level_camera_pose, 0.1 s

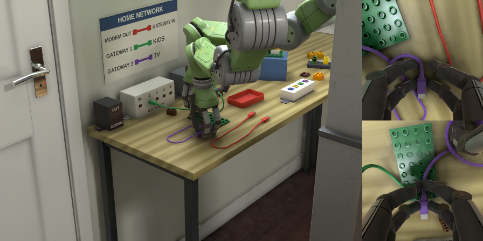R 42 716 1672, 0 100 0, -73 0 -68, 0, tips 18 -5 148, 18 7 146, -18 14 146, -18 -10 145. L 61 739 1541, 5 100 3, 48 0 -88, 16, tips 18 16 147, 18 -16 147, -18 -16 147, -18 16 146. Base. Camera 756, -1 42 91, 100 2 0
R510679668500600500427500432000t500500500i500500500m500500500r500500500 L515685635505600503548500412016t500500500i500500500m500500500r500500500 B500500500

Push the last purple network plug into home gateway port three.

Rt501536472i500454462m500454466r500543466 L515684635514599508548500412006t500495500i500506500m500505500r500495500
